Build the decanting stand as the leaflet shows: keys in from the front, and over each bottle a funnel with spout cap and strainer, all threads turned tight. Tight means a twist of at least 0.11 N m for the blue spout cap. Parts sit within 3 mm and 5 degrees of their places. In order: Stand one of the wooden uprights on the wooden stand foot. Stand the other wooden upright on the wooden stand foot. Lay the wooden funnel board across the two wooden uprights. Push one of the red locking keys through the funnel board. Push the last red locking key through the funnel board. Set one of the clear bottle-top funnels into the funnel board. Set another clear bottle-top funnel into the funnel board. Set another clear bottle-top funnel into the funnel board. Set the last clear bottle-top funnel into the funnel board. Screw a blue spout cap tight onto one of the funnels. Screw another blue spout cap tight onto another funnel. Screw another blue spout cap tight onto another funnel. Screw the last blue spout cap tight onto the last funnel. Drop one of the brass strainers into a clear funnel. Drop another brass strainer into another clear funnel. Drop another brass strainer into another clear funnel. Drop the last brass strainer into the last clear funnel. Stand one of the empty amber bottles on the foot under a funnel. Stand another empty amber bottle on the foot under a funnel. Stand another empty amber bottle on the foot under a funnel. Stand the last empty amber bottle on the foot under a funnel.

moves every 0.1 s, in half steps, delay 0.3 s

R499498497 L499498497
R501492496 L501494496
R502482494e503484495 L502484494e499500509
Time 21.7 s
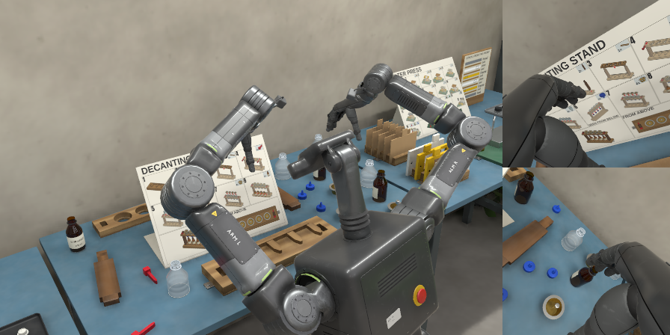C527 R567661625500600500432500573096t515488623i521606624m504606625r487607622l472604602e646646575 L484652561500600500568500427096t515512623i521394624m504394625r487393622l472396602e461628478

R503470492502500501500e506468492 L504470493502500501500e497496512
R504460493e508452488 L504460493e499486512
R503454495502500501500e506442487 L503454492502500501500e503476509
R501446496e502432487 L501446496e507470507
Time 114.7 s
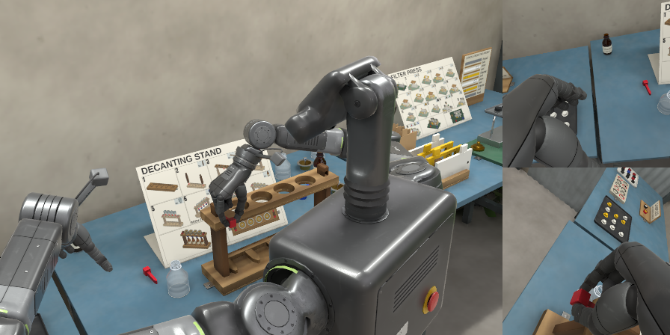C527 R480667511501600495417498444005t515532624i516560625m507545562r490543555l478542550e573635538 L418639443528591532575500434096t515509624i521397625m504397626r487396622l473400605e429607333

R495498510505500503500
R495498510504500504500
R497498508504500504500
R497498508
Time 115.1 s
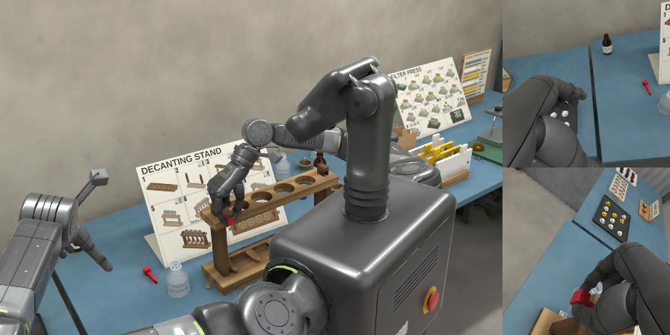C527 R479667514501600496417498444005t515532624i516560625m507545562r490543555l478542550e572634538 L418639443528591532575500434096t515509624i521397625m504397626r487396622l473400605e429606333

R495498510504500502500
R495498510
R495498510
R495498510
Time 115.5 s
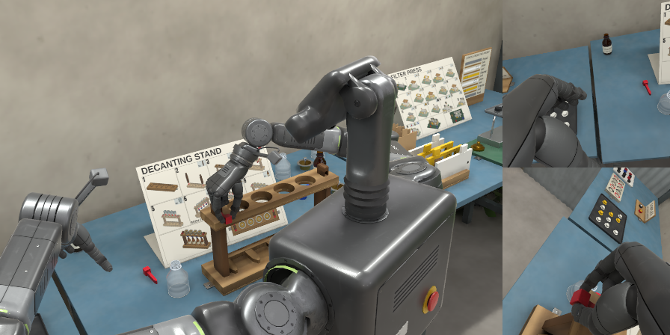C527 R477667516498600498417497444005t515532624i516560625m507545562r490543555l478542550e572634538 L418639443528591532575500434096t515509624i521397625m504397626r487396622l473400605e429606333

R495498510
R495498510
R495498510
R495498510
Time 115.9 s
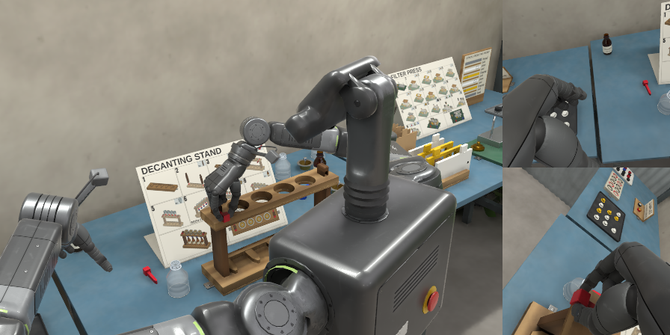C527 R476667518498600500417498444005t515532624i516560625m507545562r490543555l478542550e571634538 L418639443528591532575500434096t515509624i521397625m504397626r487396622l473400605e429606333

R495500510
R495498510
R495498510
R495498507
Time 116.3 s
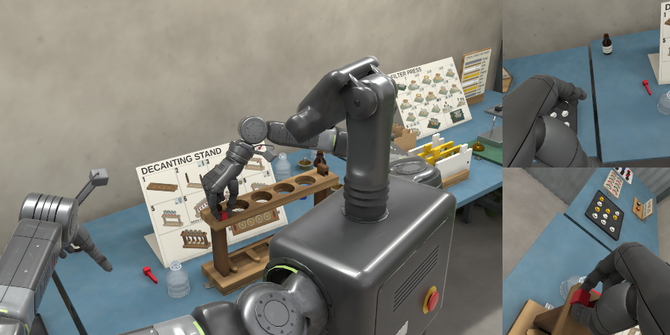C527 R475667520498600500417498444005t515532624i516560625m507545562r490543555l478542550e570634538 L418639443528590532575500434096t515509624i521397625m504397626r487396622l473400605e429606333

hold
R501498501
hold
hold
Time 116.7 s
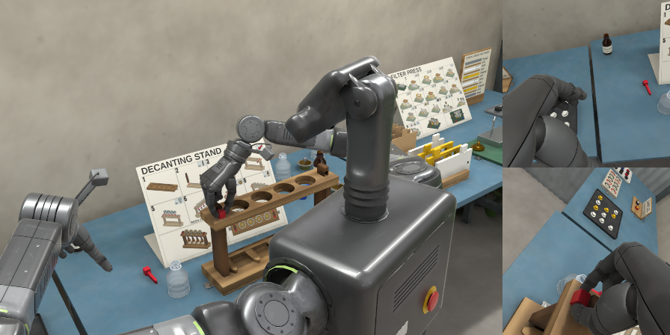C527 R473667522498600500417498444005t515532624i516560625m507545562r490543555l478542550e568634538 L418639443528591532575500434096t515509624i521397625m504397626r487396622l473400605e429606333

Rt500509497i501491497
Rt500502499i500498499
Rt500499500i500501500
Rt500499500i500501500
Rt500498500i500502500
Rt500498500i500502500
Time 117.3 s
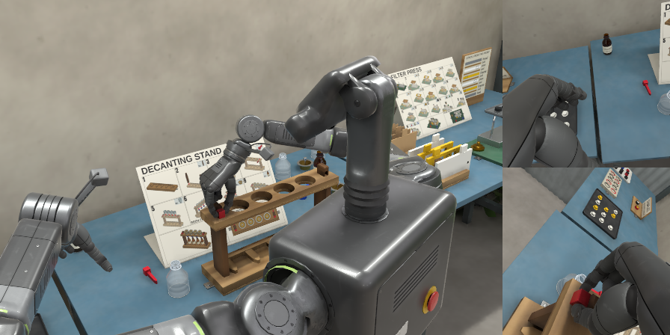C527 R473667522498600500417498444006t515531624i515561625m507545562r490543555l478542550e568634538 L418639443528590532575500434096t515509624i521397625m504397626r487396622l473400605e429606333

Rt500494500i500506500m500500502r500499502l500499501
Rt500495500m500497504r500496504l501498505
Rm500499506r500499505l500499504
Ri499502500m500500506r500499503l501498504
R501492499m500500506r500501504l501499504
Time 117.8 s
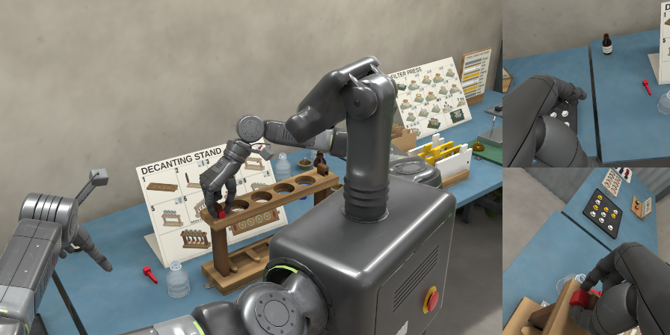C527 R473667522498600500417498444011t515528624i515564625m507545563r490543556l478541551e568634538 L418639443528590532575500434096t515509624i521397625m504397626r487396622l473400605e429606333

R503476500i500501500m500500505l501499504
R503458500m500499503r500501503l500501503
R501440499m500500502r500500502l500500502
R501430499
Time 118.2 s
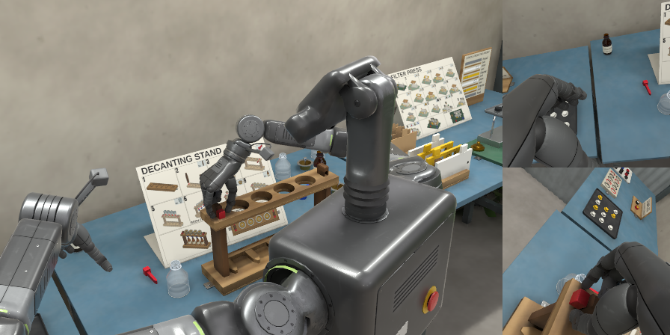C527 R473667522498600500417498444016t515525624i515569625m507543570r490541561l479539556e568634538 L418639443528591532575500434096t515509624i521397625m504397626r487396622l473400605e429606333

R501428499r500499501
R501436499r500499501e491466502
R501448499
R503464500r500499501
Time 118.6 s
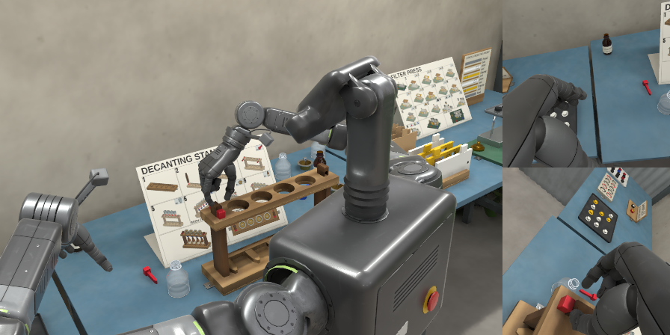C527 R473656522498600500417498444017t515525624i515570625m507543573r490541565l479539559e566630538 L418639443528591532575500434096t515509624i521397625m504397626r487396622l473400605e429606333

R504480499
hold
hold
hold
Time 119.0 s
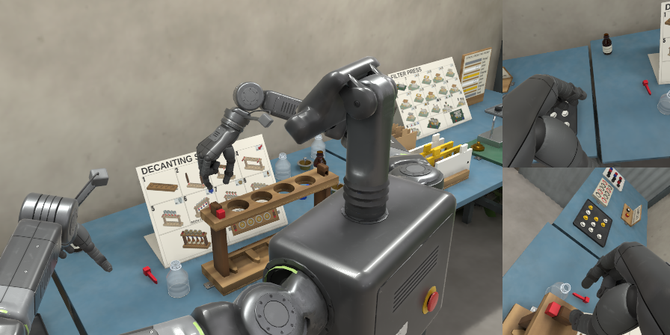C527 R473645522498600500417498444017t515525624i515570625m507543574r490540566l479539560e565624539 L418639443528590532575500434096t515509624i521397625m504397626r487396622l473400605e429607333

B502501505
B507502516
B514504532
R496500501 B521505546
B526507559
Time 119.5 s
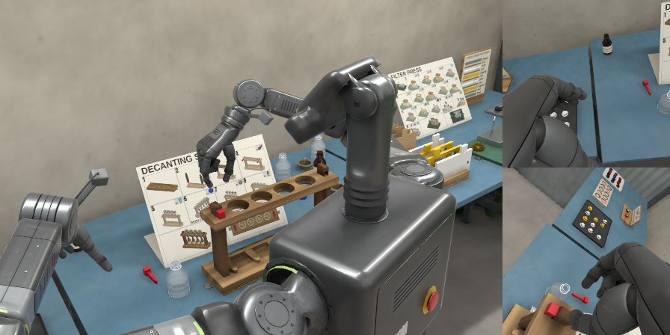C527 R473644522498600500417498444017t515525624i515570625m507543574r490540566l479539560e564624539 L418639442528591532575500434096t515509624i521397625m504397626r487396622l473400605e429607332

B530509567
B532510574
B533510576
B533510576
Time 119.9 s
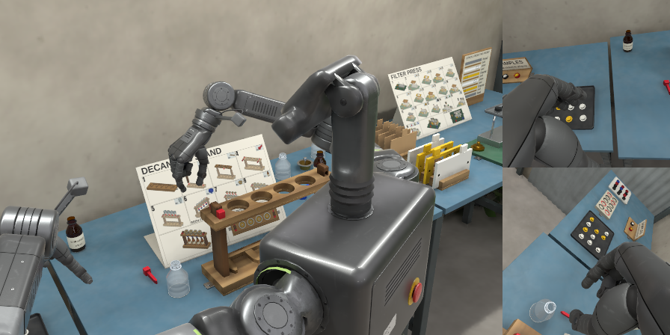C527 R453644517498600499425498434017t515525624i515570625m507543574r490540566l479539560e542624544 L408639431524591535583500444096t515509624i521397625m504397626r487396622l473400605e432607323

B531510571
B528508563
B523506553
R506496500501500502500 B518505541
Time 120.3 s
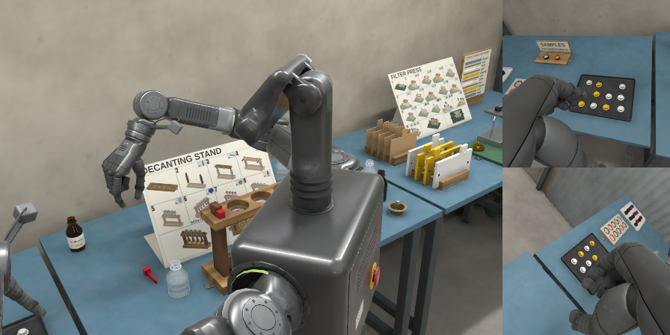C527 R419645501498600499441498420017t515525624i515570625m507543574r490540566l479539560e500624548 L394639408516591539593500463096t515509624i521397625m504397626r487396622l473400605e441607308

B511503526
B505501510
hold
hold
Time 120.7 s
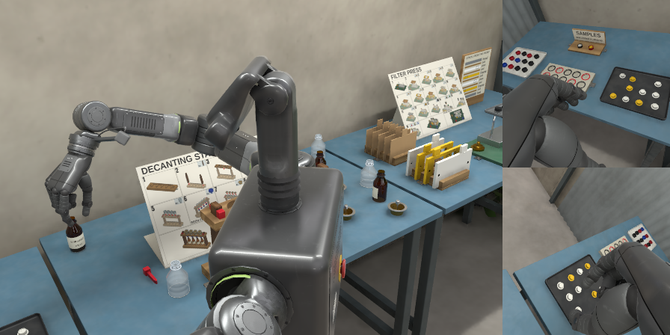C527 R396645485498600499455498411017t515525624i515570625m507543574r490540566l479539560e469624544 L386639389510590542598499479096t515509624i521397625m504397626r487396622l473400605e450607298

hold
hold
hold
hold
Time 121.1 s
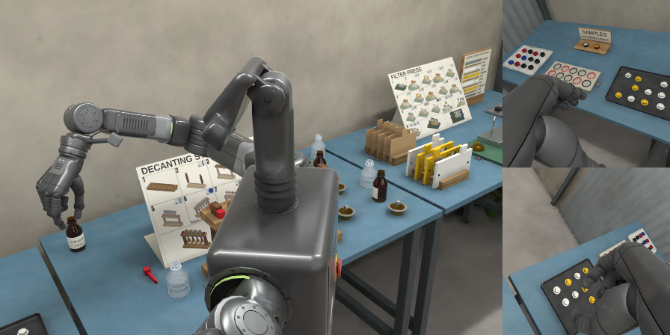C527 R395644483498600499456498410017t515525624i515570625m507543574r490540566l479539560e466624543 L387639387508590542598500480096t515509624i521397625m504397626r487396622l473400605e451607297

hold
hold
R509514514500504500500t500498500i499502500
R515534532500508500500
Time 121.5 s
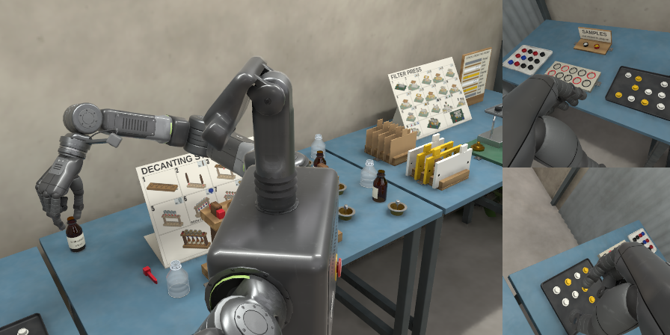C527 R394645483498600499456498410017t515525624i515570625m507543574r490540566l479539560e465624543 L386639387509590542598500480096t515509624i521397625m504397626r487396622l473400605e450607297

R522554548500512500500i500501500
R527566558500514500500
R528574566500516500500
R528576566500516498500
